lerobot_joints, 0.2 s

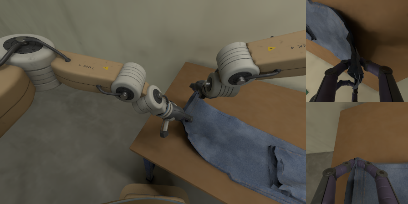R joints 112 16 -120 106 -64 -30 -60, 528 -181 917, 66 -5 -75, -41 -86 -30, 0, tips 0 -11 145, 0 6 144. L joints 95 3 -105 99 -39 -18 73, 390 -109 887, 25 -60 -76, 37 79 -49, 2, tips 0 10 143, 0 -8 143. Torso joints 451. Base. Head 3 49. Camera 105 4 1317, 66 4 -75, 6 -100 0
{"right_j1.pos": 112.1, "right_j2.pos": 16.3, "right_j3.pos": -119.6, "right_j4.pos": 106.5, "right_j5.pos": -64.2, "right_j6.pos": -29.7, "right_j7.pos": -60.1, "right_grip.pos": 0, "right_thumb_x.pos": 0.0, "right_thumb_y.pos": -10.8, "right_thumb_z.pos": 145.2, "right_index_x.pos": 0.0, "right_index_y.pos": 5.6, "right_index_z.pos": 143.9, "left_j1.pos": 95.4, "left_j2.pos": 2.8, "left_j3.pos": -104.5, "left_j4.pos": 99.0, "left_j5.pos": -38.9, "left_j6.pos": -17.6, "left_j7.pos": 73.2, "left_grip.pos": 1, "left_thumb_x.pos": 0.0, "left_thumb_y.pos": 10.1, "left_thumb_z.pos": 143.2, "left_index_x.pos": 0.0, "left_index_y.pos": -8.2, "left_index_z.pos": 143.3, "t1.pos": 451.0, "forward.pos": 0.0, "left.pos": 0.0, "turn_left.pos": 0.0, "pan.pos": 3.3, "tilt.pos": 48.6}

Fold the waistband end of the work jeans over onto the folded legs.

{"right_j1.pos": 113.0, "right_j2.pos": 20.1, "right_j3.pos": -119.1, "right_j4.pos": 109.5, "right_j5.pos": -62.0, "right_j6.pos": -30.7, "right_j7.pos": -61.3, "right_grip.pos": 0, "right_thumb_x.pos": 0.0, "right_thumb_y.pos": 5.2, "right_thumb_z.pos": 137.2, "right_index_x.pos": 0.0, "right_index_y.pos": -14.4, "right_index_z.pos": 132.9, "left_j1.pos": 98.3, "left_j2.pos": 1.0, "left_j3.pos": -102.5, "left_j4.pos": 99.2, "left_j5.pos": -42.9, "left_j6.pos": -16.0, "left_j7.pos": 76.3, "left_grip.pos": 0, "left_thumb_x.pos": 0.0, "left_thumb_y.pos": -16.0, "left_thumb_z.pos": 126.6, "left_index_x.pos": 0.0, "left_index_y.pos": 29.1, "left_index_z.pos": 116.0, "t1.pos": 451.2, "forward.pos": 0.0, "left.pos": 0.0, "turn_left.pos": 0.0, "pan.pos": 3.3, "tilt.pos": 48.6}
